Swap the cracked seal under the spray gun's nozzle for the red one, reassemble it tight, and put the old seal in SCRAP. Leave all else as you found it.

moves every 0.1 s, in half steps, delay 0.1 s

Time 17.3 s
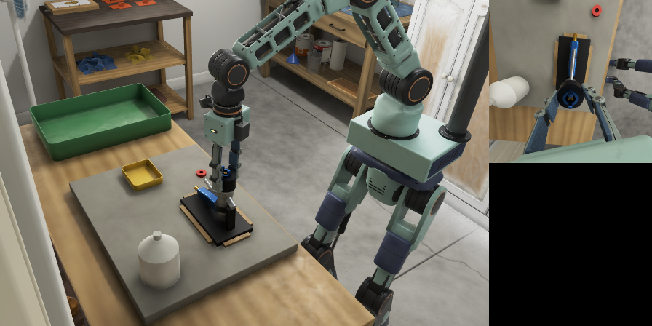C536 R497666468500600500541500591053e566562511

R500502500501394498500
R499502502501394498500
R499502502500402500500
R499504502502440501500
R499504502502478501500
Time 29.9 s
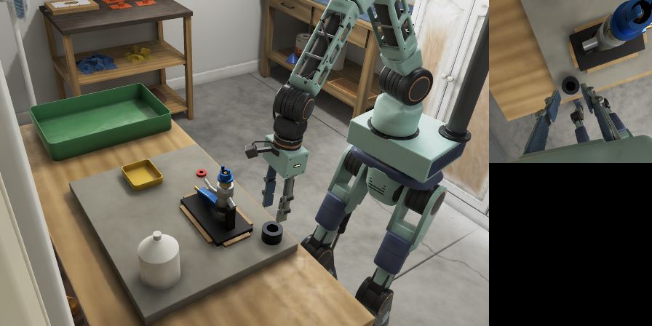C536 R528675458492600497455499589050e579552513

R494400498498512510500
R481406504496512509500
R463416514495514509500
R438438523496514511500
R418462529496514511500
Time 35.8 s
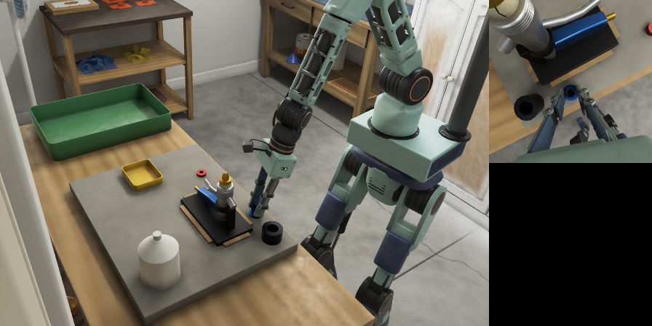C536 R519700481474596491467500594027e574556511

hold
R500502500500500500514
R500500500
hold
R500496500
R500478500
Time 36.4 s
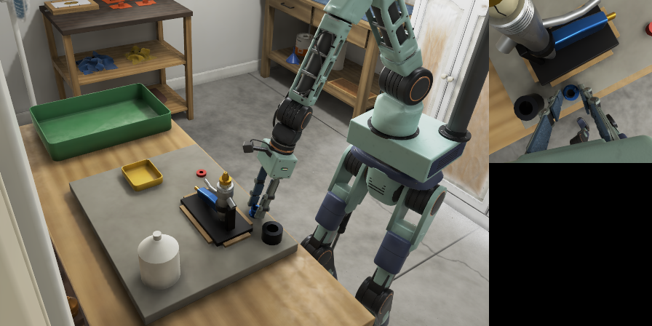C536 R519700481474596491467500594042e574556511

R499454502500500500509
R499424502500502500500
R500404500500504500500e560462544
R501394498500504500500e571464540
R501392498501504498500
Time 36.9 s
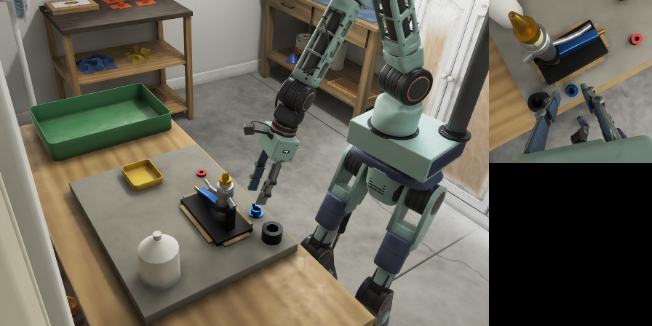C536 R519681481473596491469500595051e588547522

R498392499501504498500
R491396496500504500500
R467412481500504500500
R441432463501504498500
R420464450501506498500
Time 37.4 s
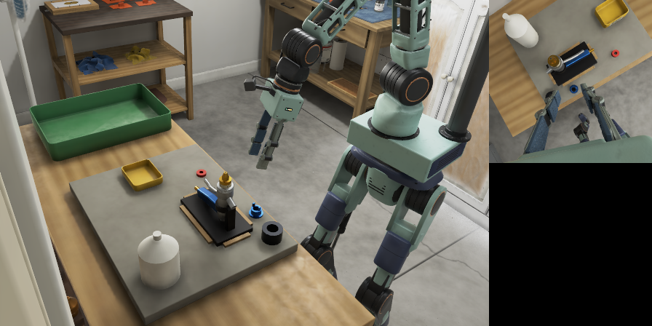C536 R514653478473596492472500596051e596544526

R415490448
R431508461499502502500
R454514474499502502500
R479508488
hold
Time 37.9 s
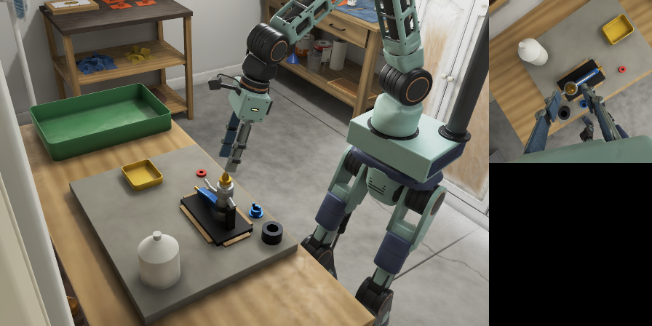C536 R497652468474596494475500597051e581550519

R500500500
hold
R500504500
R500514500
R499528502
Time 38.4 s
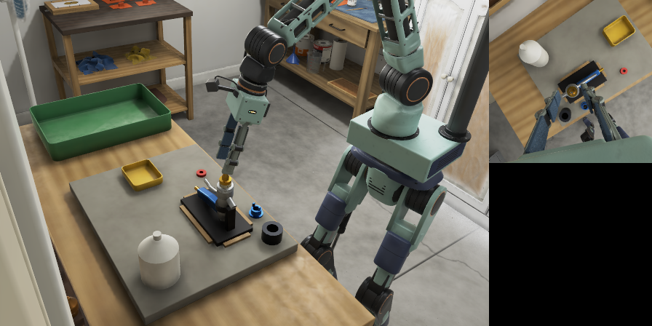C536 R497653468473596493475500597051e581550519

R500540500
R502544501
R500536500
R499522502500500500468
R500512500
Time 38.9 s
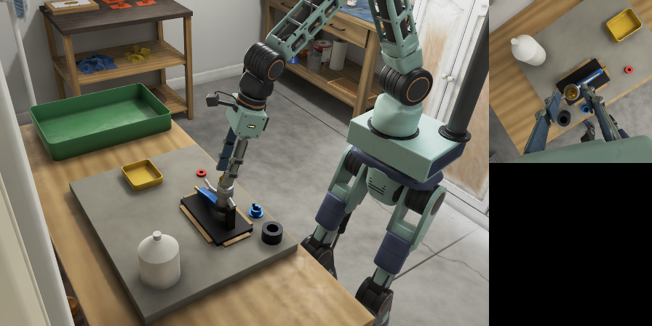C536 R497663468473596493475500597051e578552518

R500506500
hold
hold
hold
R500498500
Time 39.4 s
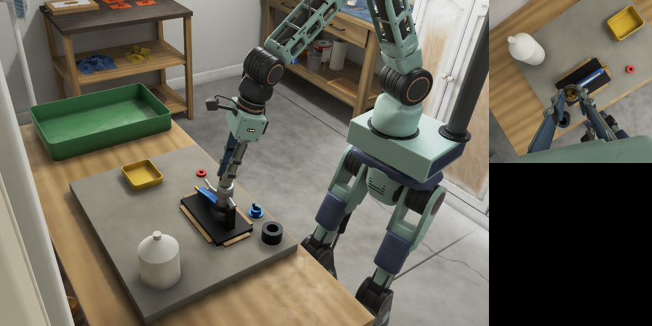C536 R497664468473596493476500597027e577552517

R500490500
R500482500
R500470500
R500462500
R500462500
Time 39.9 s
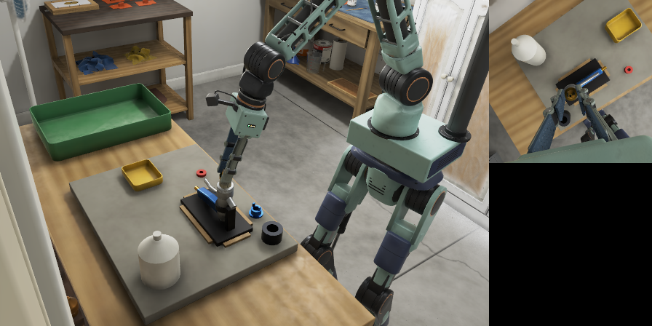C536 R497659468473596493475500597027e580551519

R500470500
R500486500
R500496500
hold
hold
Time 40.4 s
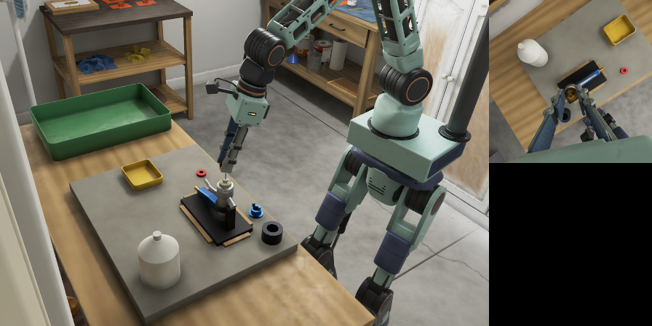C536 R497654468474596493475500597027e581550519

R508500518
R517500541
R528500568500498500500
R537504587
R540520592500498500500
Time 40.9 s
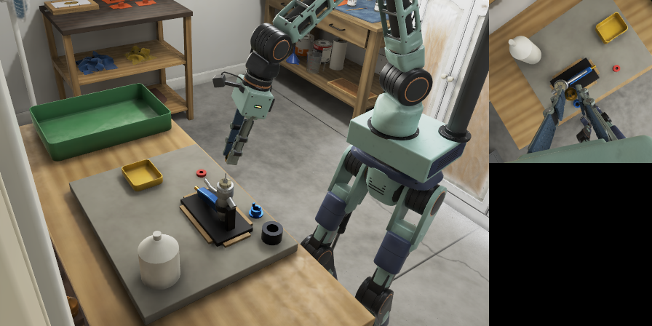C536 R502654482473596493474500597027e589546526

R536538586501496498500
R528564568
R518586548
R510600525
R503602508e432526500
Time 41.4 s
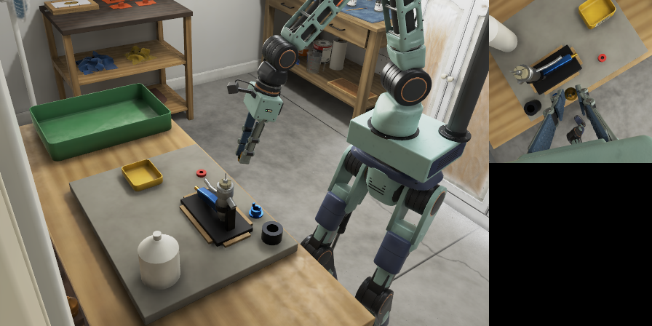C536 R509673498474596492473500596027e586546529

R502604501e423534499
R500600500e427538483
R501582498e444534472
R501560498
R500540500
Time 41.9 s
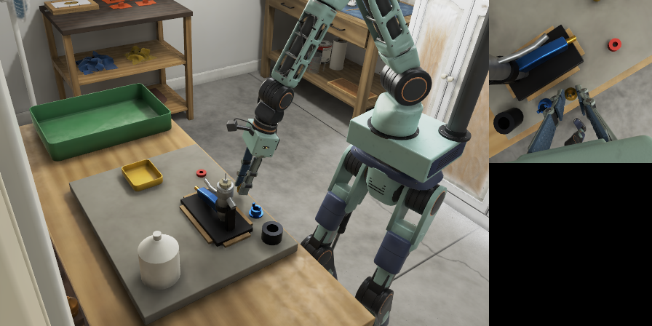C536 R509698498474596493473500596027e569556525

R500526500
R500514500
hold
hold
R500502500500500500516
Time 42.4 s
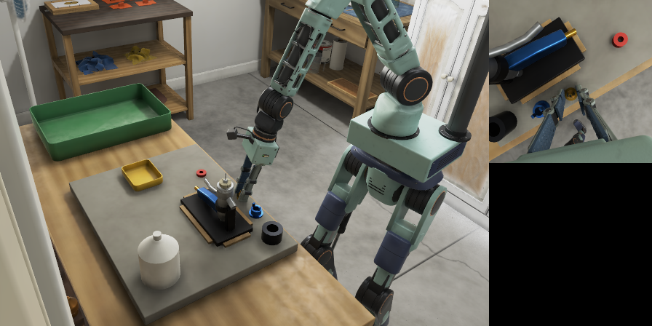C536 R509701498474596493473500596027e567558523

R500500500
hold
R500496500
R500480500
R500458500500500500508
